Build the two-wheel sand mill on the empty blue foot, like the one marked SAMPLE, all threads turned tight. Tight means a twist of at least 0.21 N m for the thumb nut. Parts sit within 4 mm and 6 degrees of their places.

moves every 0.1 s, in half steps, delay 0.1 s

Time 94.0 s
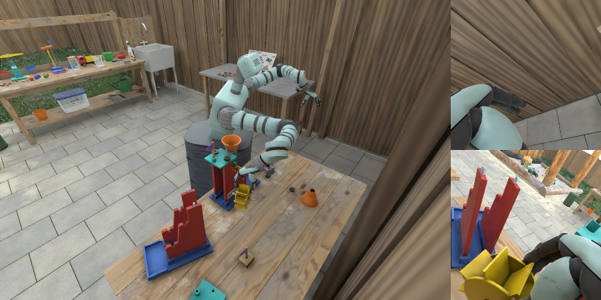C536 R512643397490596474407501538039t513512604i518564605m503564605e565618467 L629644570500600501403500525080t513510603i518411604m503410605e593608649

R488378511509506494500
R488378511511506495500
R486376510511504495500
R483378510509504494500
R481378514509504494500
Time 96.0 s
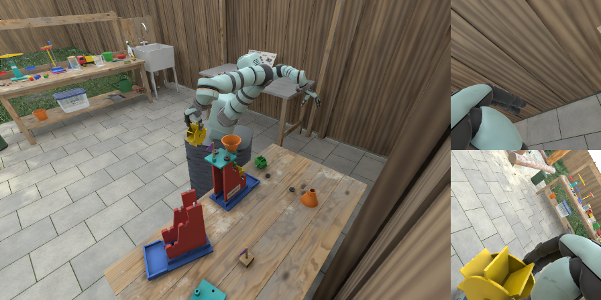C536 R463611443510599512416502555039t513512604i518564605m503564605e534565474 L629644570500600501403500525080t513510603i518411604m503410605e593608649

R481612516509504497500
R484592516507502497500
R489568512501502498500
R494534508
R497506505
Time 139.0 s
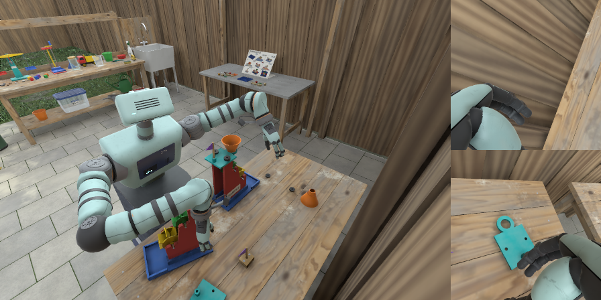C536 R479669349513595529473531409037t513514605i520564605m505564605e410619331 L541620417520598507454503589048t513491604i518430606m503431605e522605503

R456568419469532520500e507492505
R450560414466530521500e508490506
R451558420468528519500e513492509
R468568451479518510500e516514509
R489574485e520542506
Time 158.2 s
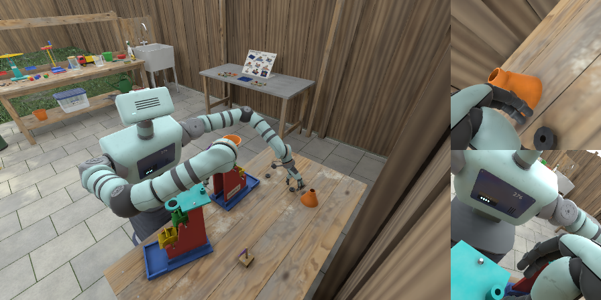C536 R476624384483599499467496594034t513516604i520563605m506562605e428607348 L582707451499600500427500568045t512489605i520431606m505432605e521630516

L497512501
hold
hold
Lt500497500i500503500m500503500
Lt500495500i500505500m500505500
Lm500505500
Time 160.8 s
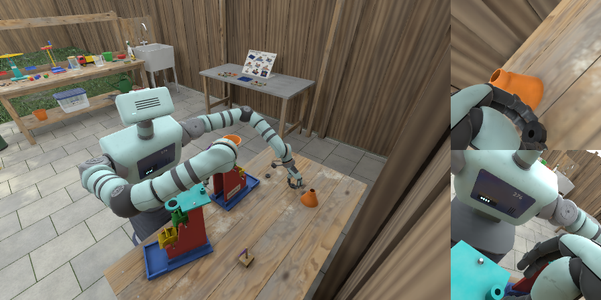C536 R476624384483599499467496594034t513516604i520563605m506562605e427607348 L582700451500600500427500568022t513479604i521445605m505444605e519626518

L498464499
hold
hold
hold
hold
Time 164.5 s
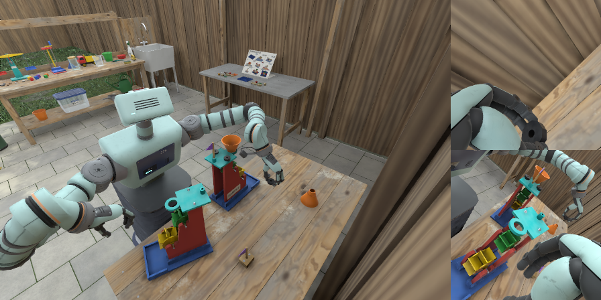C536 R423619334491599505575503566034t513516604i520563605m506562605e357622323 L540644402500600500424500565022t513479605i520445605m505445605e526611492

R494460505e485446514 L495458507498500499500e491466499
R494452505e488440514 L497450505e489458498
R498444503499500497500e494438513 L499444502e490458493
R500452500e498446511 L500454500e490464493
R500456500e498448511 L500458500e489460495
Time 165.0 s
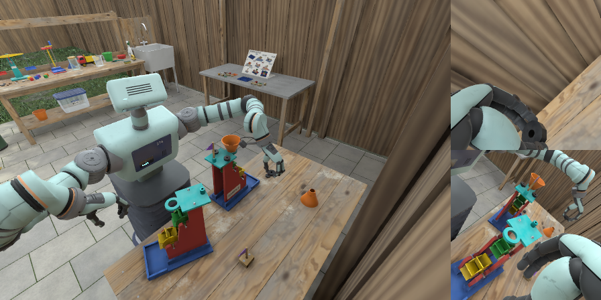C536 R422607335493600504575503566034t513516604i520563605m506562605e353605327 L539631403500600499424501565022t513479605i520445605m505445605e523600492

R499454502e498444511 L499454502e488456496
R498454503e498446511 L498454503e489458495
R498456503e500448510 L498456503e491460496
R501464503e502458508 L499464502e492468494
R502464501e502456508 L500464500e492468494
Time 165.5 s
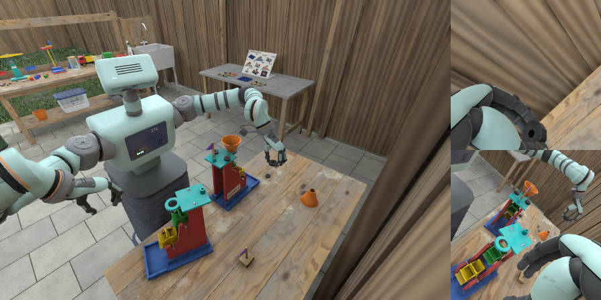C536 R422595335492600504575503566034t513516604i520563605m506562605e352591330 L539620403500600499424500565022t513479605i520445605m505445605e520588492

R500460500e500450510 L500458500e491462496
R499454502e502448508 L499456502e489460495
R499456502e502450508 L498456503e491460496
R499460502e503454507 L499460502e492464494
R499466502e503462507 L500468500e493470493
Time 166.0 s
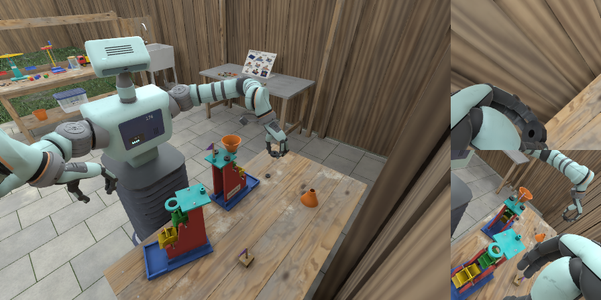C536 R422584334492600504575503566034t513516604i520563605m506562605e351577333 L539609403500600499424500565022t513479605i520445605m505445605e517577492

R502462501e503456507 L502464501e492468494
R502458501502500501500e504448508 L499456502e492462494
R499458502e503450507 L499458502e493464493
R499466502e501458506 L501468503e493470493
R501478503e499466504 L499478502500500500500e495478494
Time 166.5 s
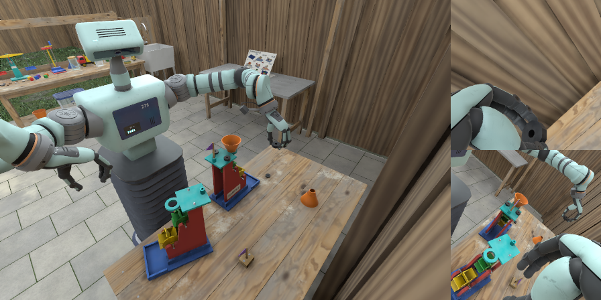C536 R422574334492600505575503566034t513516604i520563605m506562605e351565335 L540599402500600500424500565022t513479605i520445605m505445605e515567491

R500490500e498480503
L500498500
hold
L500492500500500500500
L498494503
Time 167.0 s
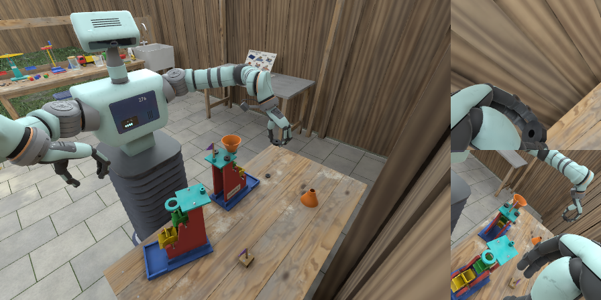C536 R423573334492600505575503566034t513516604i520563605m506562605e350562335 L540598402500600500424500565022t513479605i520445605m505445605e515567491

Lt500484496
L476502500
L449512494500498500500
L421522487
L400528482
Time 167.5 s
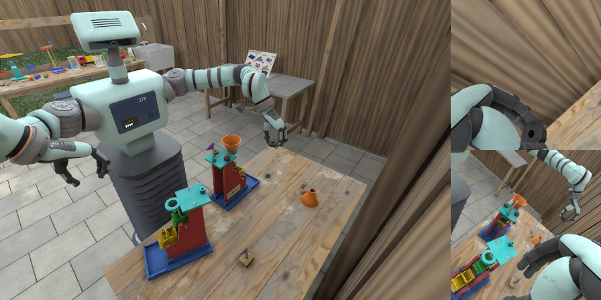C536 R423573334492600505575503566034t513516604i520563605m506562605e350562335 L532600401500600500423500564022t513479605i520445605m505444605e515567490

L393530482500498500500
L390530483
L390530483501498503500
L392532481501498503500
L393532482
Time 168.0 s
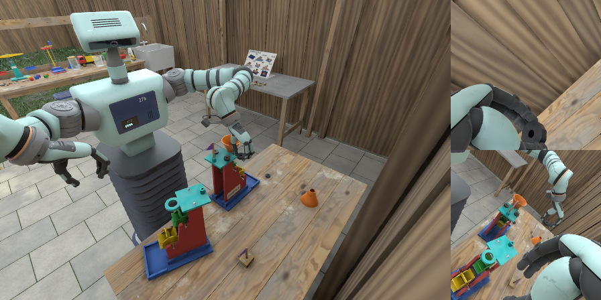C536 R423573334492600505575503566034t513516604i520563605m506562605e350562335 L503610395500600500422500563022t513479605i520445605m505444605e513567478

L393532482500498500500
L393532482
L393532482501498503500
L395538483501498503500
L401548485
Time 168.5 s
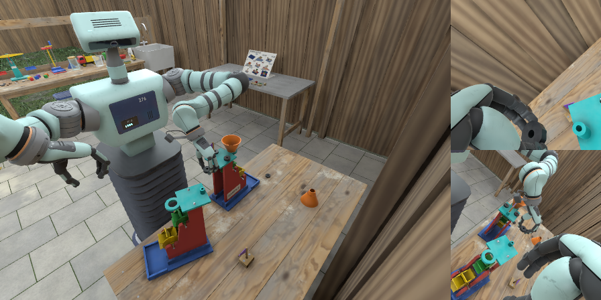C536 R423573334492600505575503566034t513516604i520563605m506562605e350562335 L473620389499600500421499562022t513479605i520445605m505444605e504567456

L426552490499498502500
L461552497
L486536500
R503496507499500502500 L498514503
L499498504500500500500
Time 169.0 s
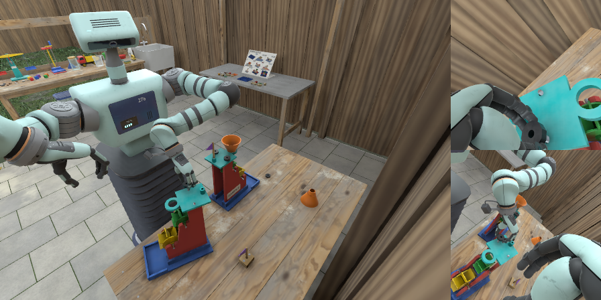C536 R423573334492600505575503566034t513516604i520563605m506562605e350562335 L460633387499600500421499561022t513479605i520445605m505444605e499572447

hold
L499496502
L502500501
L503504502497502501500
L505504503
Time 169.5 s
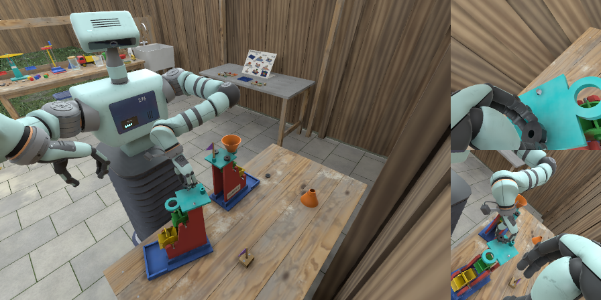C536 R422573334491600505575503566034t513516604i520563605m506562605e350562335 L460633387499600500421500561022t513479605i520445605m505444605e499573448

L502504504497500501500
L501506503
L499506502
L499504502500532500500
L499500504498578499500t502484496i499508498m499506498
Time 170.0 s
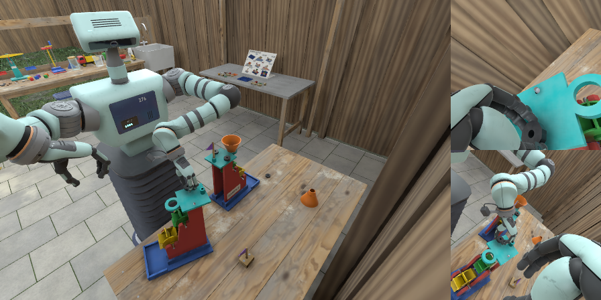C536 R422573334491600505575503566034t513516604i520563605m506562605e350562335 L460635387499600499423500564022t513479605i520445605m505444605e501577450

L501498506498602499500
L501498506498608499500
L502498504497610498500
L501498503497610498500
L502498501498608499500
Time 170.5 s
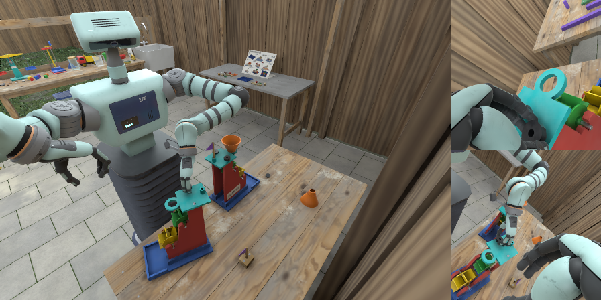C536 R423573334491600505575503566034t513516604i520563605m506562605e350562335 L460636387500600500509500600021t515479605i521445606m504444605e510582468

L503498499497604501500
L503498499497602501500t499485496
L502496501497606501500
L499496502499610502500
L498496503500610500500
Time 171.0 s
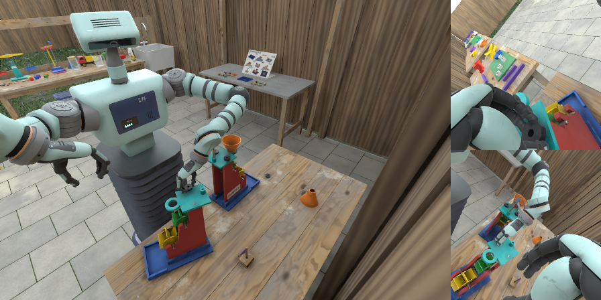C536 R423573334491600505575503566034t513516604i520563605m506562605e350562335 L461636387500600499589501546021t514478605i521445606m504444605e507586462

L498496503500580500500
L497496501499536502500
Lt498486496m501507498
L500496507
hold
